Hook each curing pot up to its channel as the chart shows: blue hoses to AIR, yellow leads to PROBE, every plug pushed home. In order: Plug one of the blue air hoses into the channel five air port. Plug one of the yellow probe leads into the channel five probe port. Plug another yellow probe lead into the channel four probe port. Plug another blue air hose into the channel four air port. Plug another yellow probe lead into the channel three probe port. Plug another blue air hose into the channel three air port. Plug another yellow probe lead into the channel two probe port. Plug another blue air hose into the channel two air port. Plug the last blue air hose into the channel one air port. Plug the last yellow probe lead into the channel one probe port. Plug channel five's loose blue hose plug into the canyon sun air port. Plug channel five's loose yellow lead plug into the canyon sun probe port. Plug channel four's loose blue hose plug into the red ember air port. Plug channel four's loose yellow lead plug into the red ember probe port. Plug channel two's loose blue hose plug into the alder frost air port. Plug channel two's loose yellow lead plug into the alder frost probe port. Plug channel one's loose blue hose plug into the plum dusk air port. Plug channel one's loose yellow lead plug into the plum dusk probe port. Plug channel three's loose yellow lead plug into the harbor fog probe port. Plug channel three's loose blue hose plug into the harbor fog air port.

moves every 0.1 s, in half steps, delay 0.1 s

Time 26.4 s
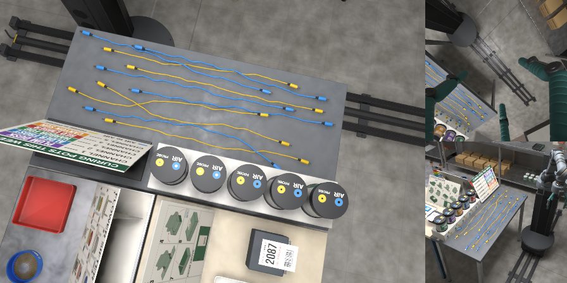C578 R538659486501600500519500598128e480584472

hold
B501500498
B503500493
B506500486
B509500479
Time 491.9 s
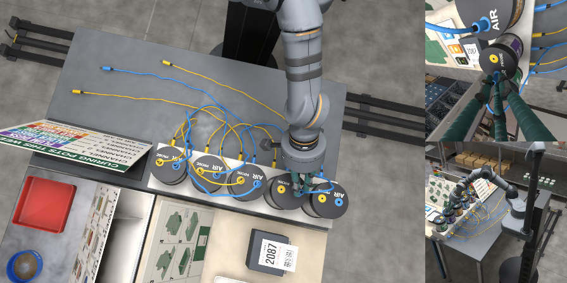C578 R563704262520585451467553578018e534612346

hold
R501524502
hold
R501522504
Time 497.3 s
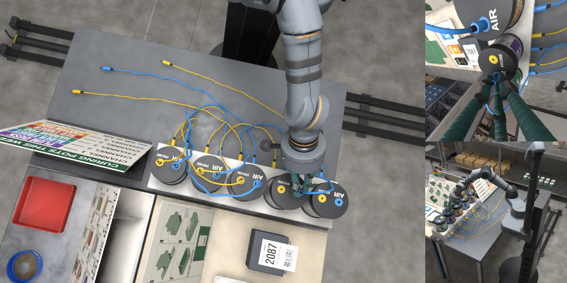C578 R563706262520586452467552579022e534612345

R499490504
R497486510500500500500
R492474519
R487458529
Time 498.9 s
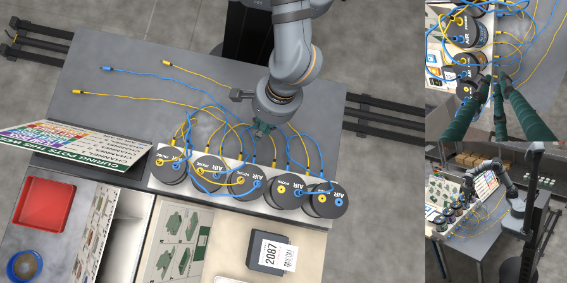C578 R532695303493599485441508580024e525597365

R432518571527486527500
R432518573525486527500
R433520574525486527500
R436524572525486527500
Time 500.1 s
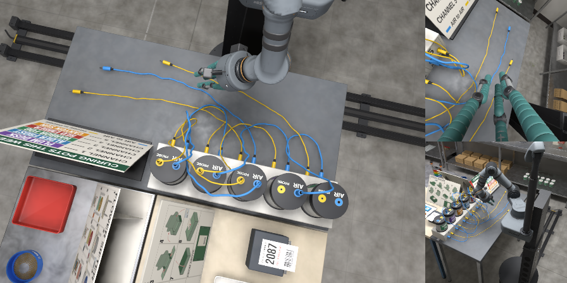C578 R493721349441577524437438547024e530611352

R449560570521488521500
R450560568521488521500
R450560566519488520500
R451560564518490518500
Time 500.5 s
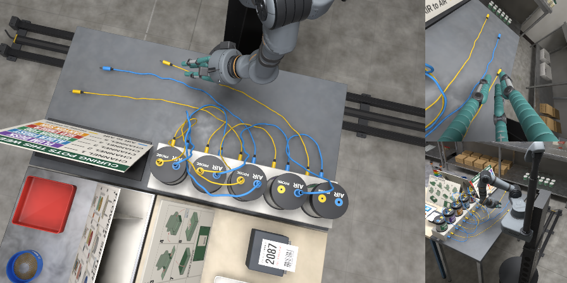C578 R482734364427562529445422530024e536633342

R458562554514492515500
R464562541511494512500
R473556525506496506500
R483548514
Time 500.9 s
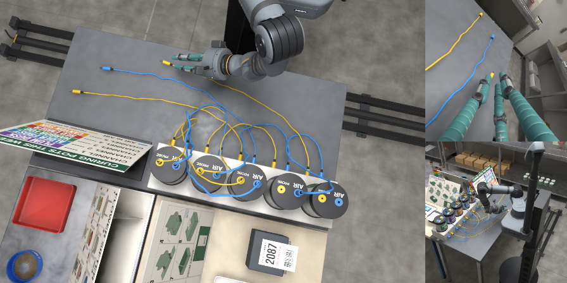C578 R473748375419550531454413519024e538655339

R489534507501498498500
R494522505
R498510499e493504510
R501504498
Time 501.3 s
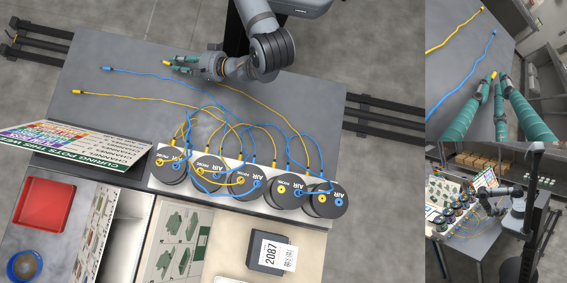C578 R471754376419550530454413518024e536661340

hold
hold
R500500500
R495500503
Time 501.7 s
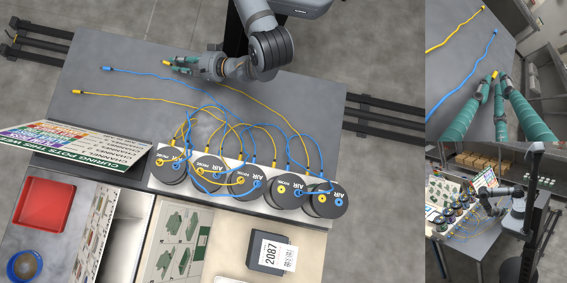C578 R471754376419550530453413518024e536660340

R491500503
R490502505
R490502505
R490500505
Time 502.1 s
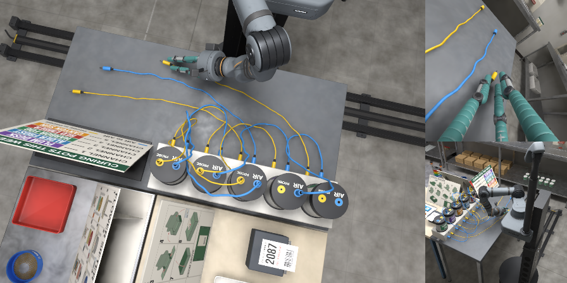C578 R469755377419550530453414518024e534661340

R489500503
R489502503
R491502503
R493506502
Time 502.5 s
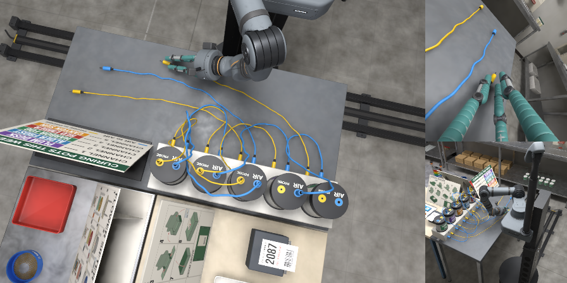C578 R467755378419550530453414518024e531661341

R498508501
R498508501
R498508501
R498510501
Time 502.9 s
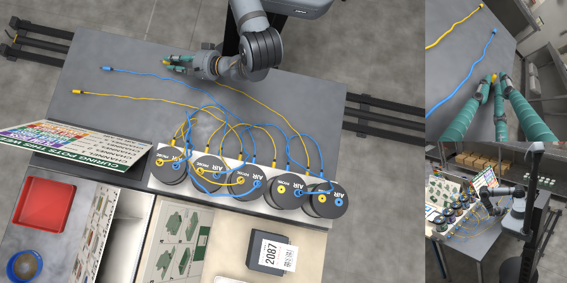C578 R466756378419550530453413518024e530663341

R498510501
R498510499
R498510499
R500500500
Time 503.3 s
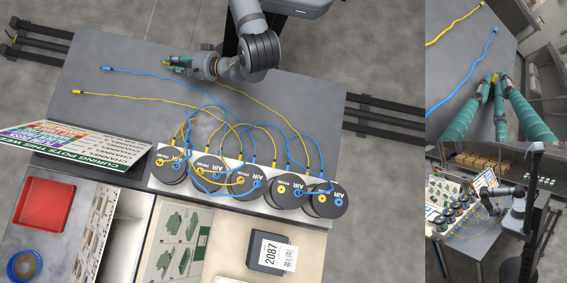C578 R465758378419550530454413518024e530665340

hold
hold
hold
hold
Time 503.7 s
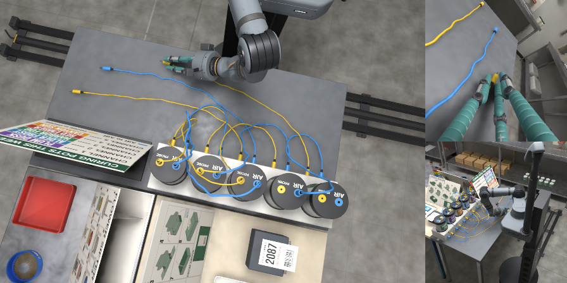C578 R465758378419550530453413518024e530665341

hold
R501502498
R501506498500500500476
R501508498
R501510498
hold
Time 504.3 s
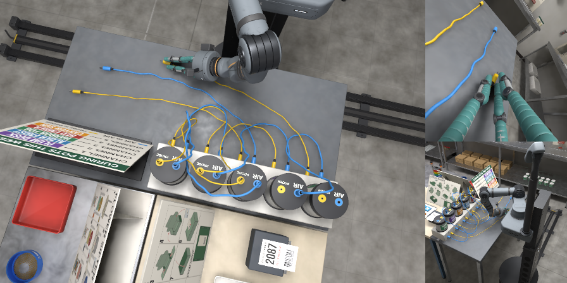C578 R466759378419549531454413518017e531666340

hold
hold
hold
hold
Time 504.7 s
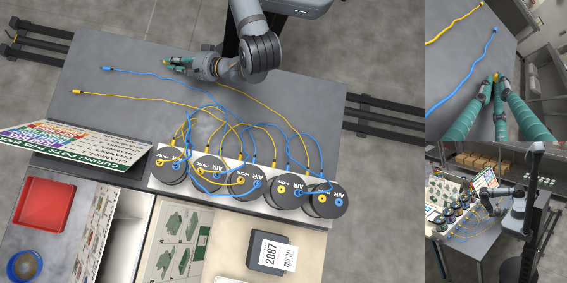C578 R466759378419549530454413518016e531666340

hold
hold
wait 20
R499496498499500496500
R501480496496502493500
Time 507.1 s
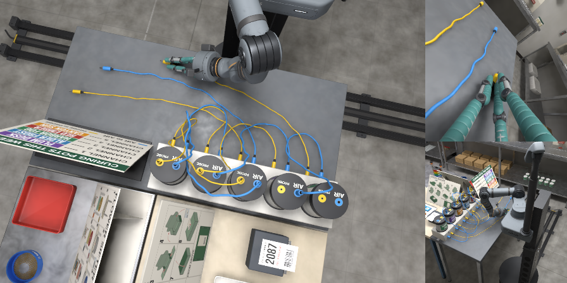C578 R466759378419551530453414518015e530665340

R506454494492504491500
R512434487489506488500
R520422475486510485500
R526418462484512483500
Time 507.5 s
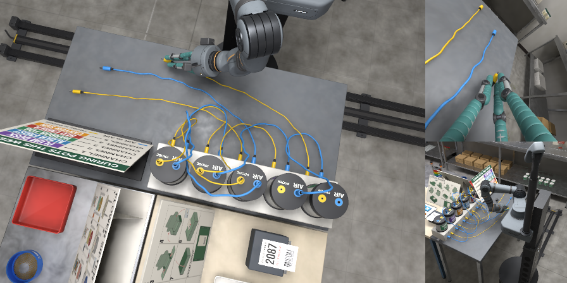C578 R468746375426561528445421527015e526643344

R532418449483512480500
R537420442483512480500
R538422438482514482500e477390556
R541426435482514482500e478406571
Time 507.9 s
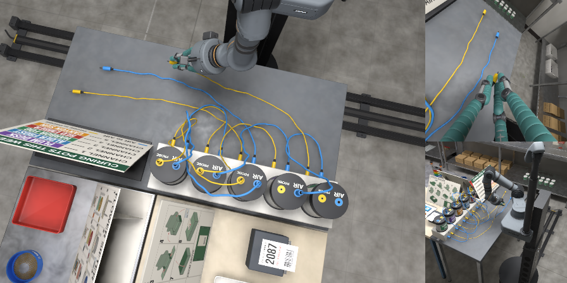C578 R476728363439575525437435543015e520614354

R545430434481512480500
R548434431481512480500
R556442427481512480500
R561450423481512480500
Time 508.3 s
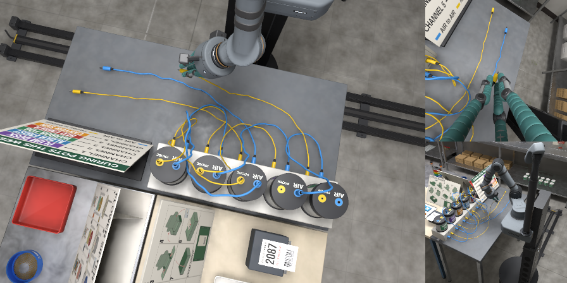C578 R486713348453587518433452557015e517600367

R564452421481512480500
R566454422482512478500
R566454422482512478500
R566454422480512477500
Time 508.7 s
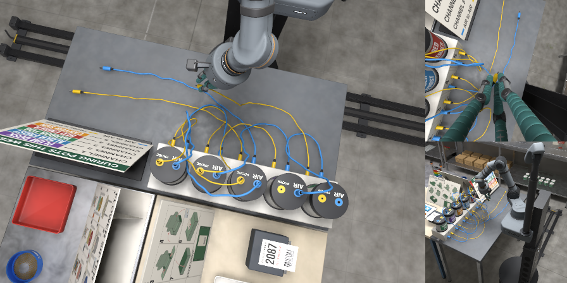C578 R500703332468595508433471568015e518597371

R568456422480512477500
R571458426480512477500
R575462427478514476500
R578464430476514476500
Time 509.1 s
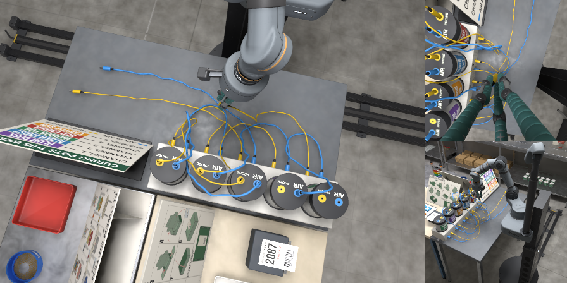C578 R515694316485599496437493577015e520596371

R582466431476514476500
R585468434475514473500
R585472434475514473500
R581474433475512473500
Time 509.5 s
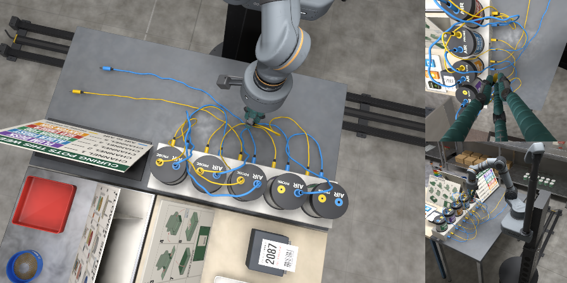C578 R533687301501598479446518582015e522595371

R571484426477512474500
R561494416480512477500
R549506408481510480500
R538518403482510482500e502528446
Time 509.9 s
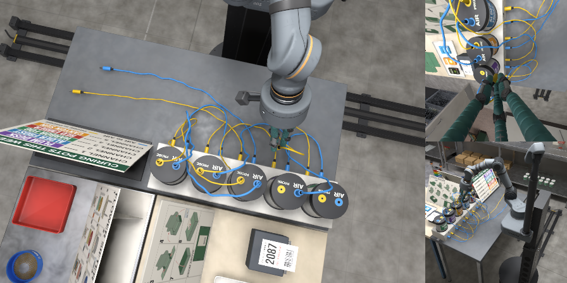C578 R546685284515592465458538582015e525598365

R528528410484508485500
R520536422487506488500
R513542443490506491500
R507542462493504496500
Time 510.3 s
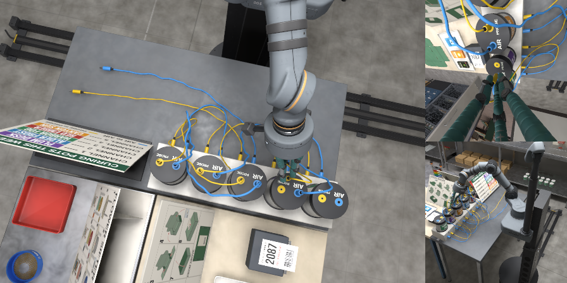C578 R551692267521588457466548581015e526605353

R501534482
R500524494498500499500
R498514499
hold
